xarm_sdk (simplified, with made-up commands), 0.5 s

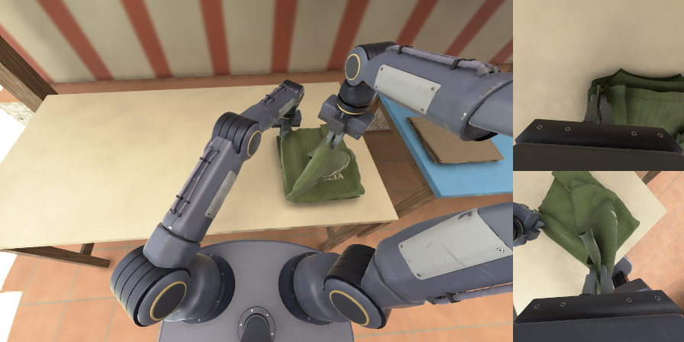R 402 -206 289, 0 1 -100, -66 -75 0, 6. L 628 -107 67, 9 1 -100, 7 -100 0, 4. Base. Camera 42 -1 732, 52 0 -86, 1 -100 0
right.set_servo_cartesian([402.2, -206.1, 289.0, -179.8, 0.2, -41.1])
right.set_gripper_position(47)
left.set_servo_cartesian([627.5, -106.5, 67.3, -179.7, -5.1, 4.0])
left.set_gripper_position(31)
base.move(0.0, 0.0, 0.0)

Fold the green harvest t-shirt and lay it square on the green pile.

right.set_servo_cartesian([401.6, -208.5, 304.5, -179.7, -0.2, -43.9])
right.set_gripper_position(55)
left.set_servo_cartesian([605.5, -98.7, 123.9, -180.2, -5.0, 7.0])
left.set_gripper_position(42)
